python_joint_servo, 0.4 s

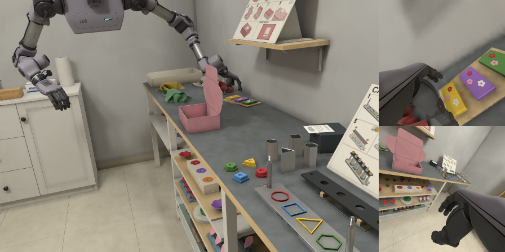R joints -37 29 138 43 -55 -17, 281 -233 973, 3 19 -98, 81 57 14, 47, tips 15 16 124, 23 77 125, 5 78 125, -14 78 122, -35 78 109. L joints -47 56 81 14 -54 123, 108 728 857, -8 2 -100, 16 -99 -3, 96, tips 15 11 124, 26 -104 125, 5 -105 125, -11 -40 66, -27 -38 60. Torso joints 598. Base. Camera 1798 -161 1318, -89 31 -33, 36 93 -8
right.servo_j([-0.651, 0.508, 2.406, 0.745, -0.953, -0.297])
right.gripper.move(0.047)
right.move_thumb(0.015, 0.016, 0.124)
right.move_index(0.023, 0.077, 0.125)
right.move_middle(0.005, 0.078, 0.125)
right.move_ring(-0.014, 0.078, 0.122)
right.move_little(-0.035, 0.078, 0.109)
left.servo_j([-0.817, 0.979, 1.421, 0.250, -0.948, 2.144])
left.gripper.move(0.096)
left.move_thumb(0.015, 0.011, 0.124)
left.move_index(0.026, -0.104, 0.125)
left.move_middle(0.005, -0.105, 0.125)
left.move_ring(-0.011, -0.040, 0.066)
left.move_little(-0.027, -0.038, 0.060)
torso.move(0.598)
base.move(0.000, 0.000, 0.000)

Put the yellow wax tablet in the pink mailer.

right.servo_j([-0.651, 0.507, 2.406, 0.746, -0.954, -0.298])
right.move_index(0.024, 0.077, 0.125)
right.move_little(-0.035, 0.079, 0.109)
left.servo_j([-0.660, 0.856, 1.262, 0.175, -0.897, 2.007])
left.move_little(-0.027, -0.037, 0.060)
